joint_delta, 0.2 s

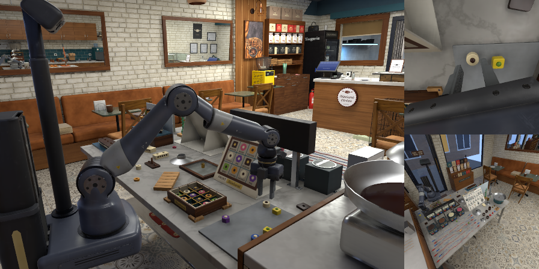R joints 12 55 56 0 69 -40, 632 -125 61, 0 0 -100, 46 -89 0, 36. Torso joints 445. Base. Camera 19 -913 561, 40 88 -26, 91 -42 -3

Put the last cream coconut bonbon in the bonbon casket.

R501506499500495499500 B500500500
